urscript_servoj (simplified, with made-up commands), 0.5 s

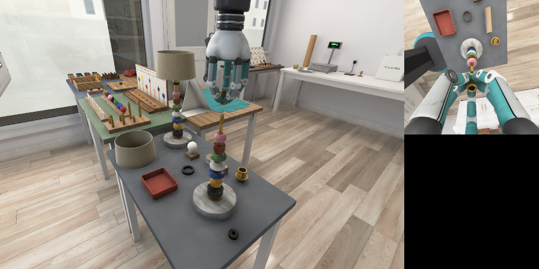R joints -7 29 108 0 43 72, 568 62 385, 0 0 -100, 42 -91 0, 14, tips 0 -14 146, 14 -4 146, 9 13 146, -9 12 147, -14 -5 146. Torso joints 850. Base. Camera 241 -292 528, 53 71 -48, 81 -58 4
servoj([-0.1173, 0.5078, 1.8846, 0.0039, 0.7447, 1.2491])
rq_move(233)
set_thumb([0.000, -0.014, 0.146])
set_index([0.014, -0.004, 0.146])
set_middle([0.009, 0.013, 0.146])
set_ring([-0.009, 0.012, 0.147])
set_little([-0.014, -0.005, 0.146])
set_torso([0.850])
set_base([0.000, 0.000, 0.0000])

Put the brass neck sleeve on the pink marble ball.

servoj([-0.1171, 0.5693, 1.8874, 0.0042, 0.6812, 1.2485])
rq_move(254)
set_thumb([0.000, -0.007, 0.143])
set_index([0.004, -0.003, 0.141])
set_middle([0.001, 0.006, 0.141])
set_ring([-0.002, 0.002, 0.141])
set_little([-0.006, 0.001, 0.141])
